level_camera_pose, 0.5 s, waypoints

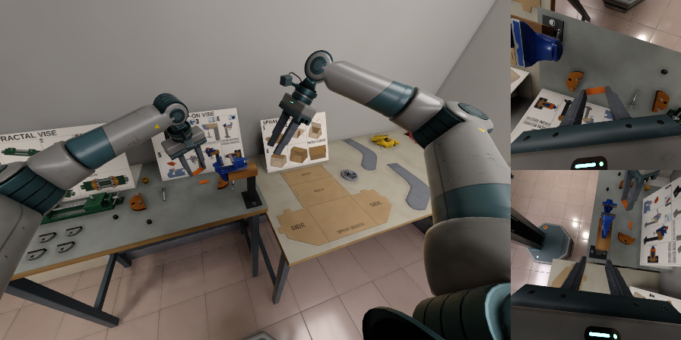R 67 320 508, -42 90 -14, -31 0 95, 46. L -229 428 519, 0 98 20, -74 14 -66, 46. Base. Camera 1485, 0 64 77, 100 0 0
R517580377458590486469500595046 L443607380500598520426514434046 B500500500

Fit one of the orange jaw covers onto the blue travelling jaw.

R517580377459590486469500595046 L459580374513598514477516404043
